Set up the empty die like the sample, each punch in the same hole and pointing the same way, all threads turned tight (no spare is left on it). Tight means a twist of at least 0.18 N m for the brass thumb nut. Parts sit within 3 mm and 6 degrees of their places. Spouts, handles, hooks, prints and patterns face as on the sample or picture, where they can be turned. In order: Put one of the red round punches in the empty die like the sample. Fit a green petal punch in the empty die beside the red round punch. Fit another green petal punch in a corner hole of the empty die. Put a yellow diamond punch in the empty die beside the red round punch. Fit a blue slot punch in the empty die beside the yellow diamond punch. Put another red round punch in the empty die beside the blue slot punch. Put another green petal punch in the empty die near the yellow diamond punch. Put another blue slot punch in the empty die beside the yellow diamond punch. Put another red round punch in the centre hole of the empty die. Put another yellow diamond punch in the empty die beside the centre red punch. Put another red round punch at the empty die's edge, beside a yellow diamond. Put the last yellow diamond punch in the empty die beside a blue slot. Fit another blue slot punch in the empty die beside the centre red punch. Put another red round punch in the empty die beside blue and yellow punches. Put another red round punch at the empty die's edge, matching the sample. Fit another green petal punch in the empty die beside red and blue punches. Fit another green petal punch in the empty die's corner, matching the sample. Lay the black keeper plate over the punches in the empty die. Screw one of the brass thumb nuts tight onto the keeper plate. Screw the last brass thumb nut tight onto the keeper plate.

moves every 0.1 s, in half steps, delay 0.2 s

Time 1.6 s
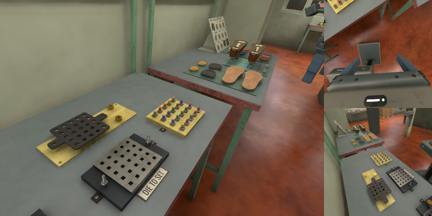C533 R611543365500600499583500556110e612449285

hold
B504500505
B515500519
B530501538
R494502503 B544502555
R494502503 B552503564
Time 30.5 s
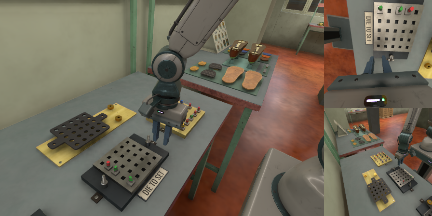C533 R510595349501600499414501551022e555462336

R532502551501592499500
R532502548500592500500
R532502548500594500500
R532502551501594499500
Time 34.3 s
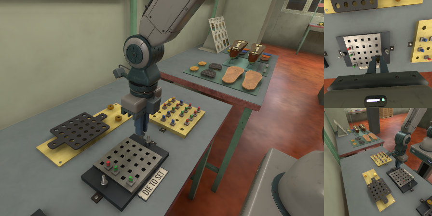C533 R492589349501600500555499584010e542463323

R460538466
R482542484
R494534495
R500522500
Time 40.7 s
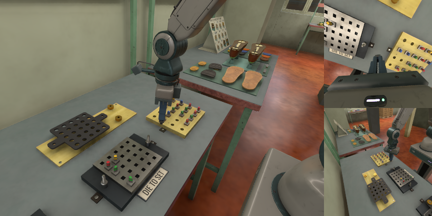C533 R508589367501600500502500600004e553463335

R437500409500416500500
R437502412500420500500
R443510417497432500500
R452520431499448501500
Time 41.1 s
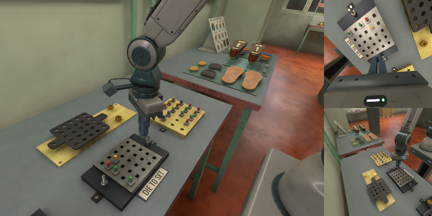C533 R494589348501600501443500582004e548463332

R470536456499472501500
R485542478500490500500
R494536495
R499524499
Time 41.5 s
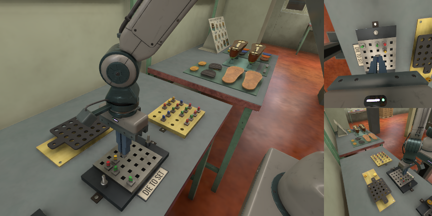C533 R485594334501600501416500555004e540467331

hold
R501504501
hold
hold
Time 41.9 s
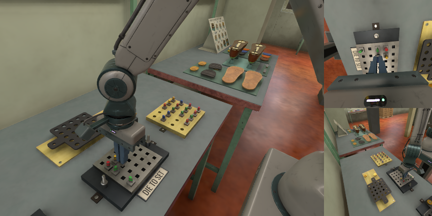C533 R484599333501600501416501554004e536470332

hold
R500500500
R500504500
R500508500
R500512500
R500512500
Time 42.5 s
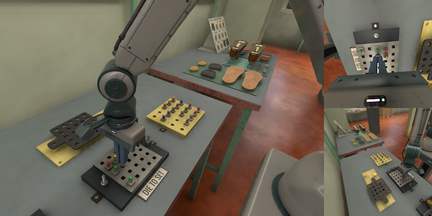C533 R484600333501600501416501555004e535470332

R500512500
R500510500
hold
R500502500
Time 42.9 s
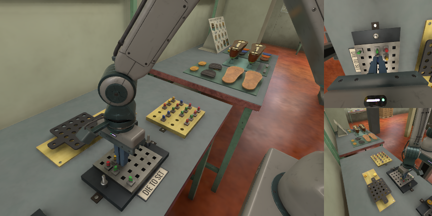C533 R484602333501600501416501555004e534472333

hold
hold
R500500500500500500510
hold
hold
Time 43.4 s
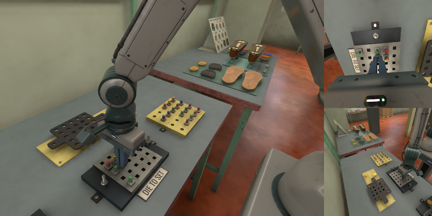C533 R484603333501600501416501555004e533472333

hold
R501494501
R501484501
R506470505500502500508
R515456514500504500500
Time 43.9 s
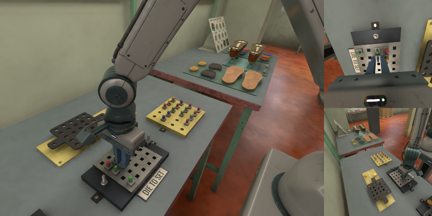C533 R484603333501600501416501555014e533472333

R531458534500516500500
R553472557500536500500
R569490575500556500500
R575500583500572500500
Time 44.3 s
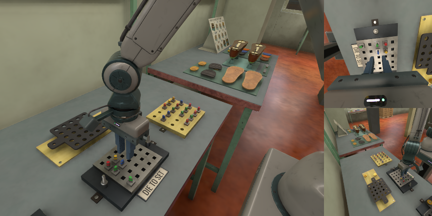C533 R487595337501600501419500559022e540467332

R577504585500580500500
R578504583499582499500
R578502583500580500500
R580504585500580500500
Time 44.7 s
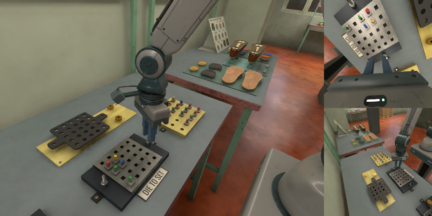C533 R502594353501600500456500590022e549464334

R580504585500580500500
R577504585500580500500
R574508582501572499500
R571516577501556499500
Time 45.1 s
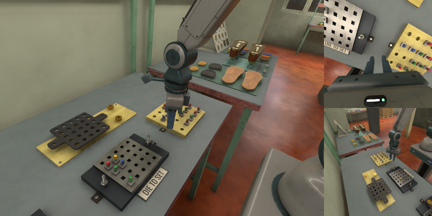C533 R519595371500600499513500599022e555463339

R556528560500536500500
R537542540500516500500
R518544519500504500500
R505534507
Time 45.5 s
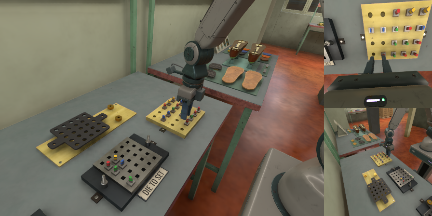C533 R533598386500600499553500585022e559466346

R500520500
R500508500
hold
hold
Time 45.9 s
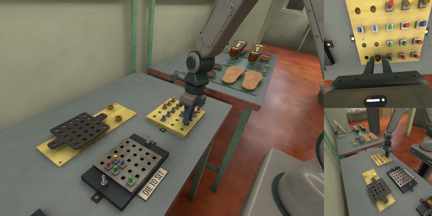C533 R535605389500600499555500584022e557470352

R500500500500500500478
hold
hold
hold
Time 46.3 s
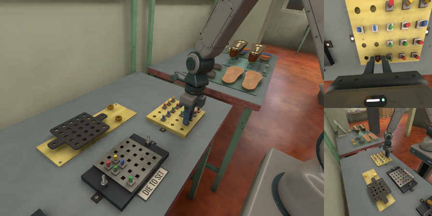C533 R535606389500600499554500584009e557470352

R501498499
R501490499
R500478500
R499460499
R494446495
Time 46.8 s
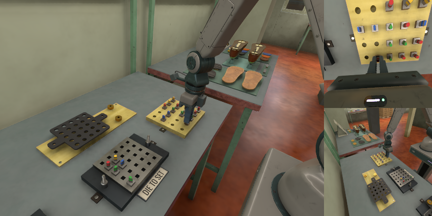C533 R536604388500600499554500584008e557470351

R482438478
R466438457
R449458434
R439482419
